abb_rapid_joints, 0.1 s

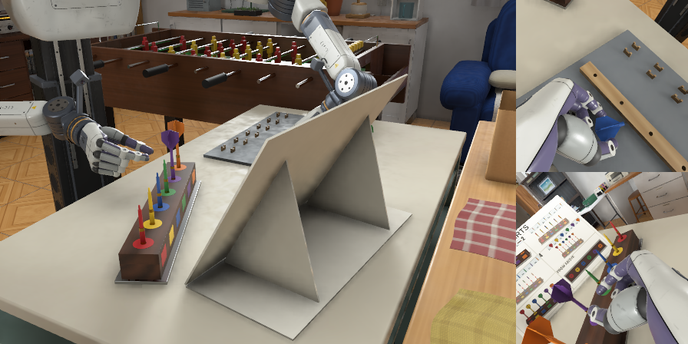R joints -13 24 -40 117 -57 -37 150, 446 -47 105, 62 73 -27, 76 -65 0, 7, tips 15 31 124, 15 63 126, 7 43 74, -10 40 66, -22 39 59. L joints 70 42 -107 54 -60 88 111, 441 363 29, -63 32 -71, 8 93 35, 17, tips 15 -24 124, 15 -69 126, 6 -44 74, -10 -40 66, -21 -39 59. Torso joints 725. Base. Camera 1279 -425 448, -72 57 -40, 62 78 0
T_ROB_R: MoveAbsJ [-12.6,24.2,-40.4,117.3,-56.7,-36.6,149.7], vmax, fine, tool0;
T_ROB_R: g_MoveTo 7.3;
T_ROB_R: Set_thumb [15.5,30.7,124.3];
T_ROB_R: Set_index [15.4,63.0,125.7];
T_ROB_R: Set_middle [6.5,43.0,73.9];
T_ROB_R: Set_ring [-10.2,39.9,65.7];
T_ROB_R: Set_little [-21.7,39.5,59.4];
T_ROB_L: MoveAbsJ [69.9,42.3,-106.8,54.3,-59.9,88.1,110.6], vmax, fine, tool0;
T_ROB_L: g_MoveTo 17.4;
T_ROB_L: Set_thumb [15.4,-23.7,124.2];
T_ROB_L: Set_index [15.4,-68.6,125.6];
T_ROB_L: Set_middle [6.4,-43.6,73.9];
T_ROB_L: Set_ring [-9.9,-40.0,65.8];
T_ROB_L: Set_little [-20.9,-39.0,59.5];
Set_torso [724.7];
Set_base [0.0,0.0,0.0];

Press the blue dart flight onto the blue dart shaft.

T_ROB_R: g_MoveTo 7.8;
T_ROB_R: Set_thumb [15.5,30.8,124.3];
T_ROB_R: Set_index [15.8,62.7,125.8];
T_ROB_R: Set_middle [6.5,43.1,74.0];
T_ROB_R: Set_ring [-10.2,39.9,65.5];
T_ROB_R: Set_little [-21.5,39.2,59.5];
T_ROB_L: MoveAbsJ [70.0,42.3,-106.8,54.4,-59.9,88.1,110.7], vmax, fine, tool0;
T_ROB_L: g_MoveTo 12.4;
T_ROB_L: Set_thumb [15.4,-27.7,124.2];
T_ROB_L: Set_index [15.4,-63.6,125.6];
T_ROB_L: Set_middle [6.4,-43.4,73.4];
T_ROB_L: Set_ring [-10.0,-39.9,65.8];
T_ROB_L: Set_little [-21.5,-39.1,59.3];
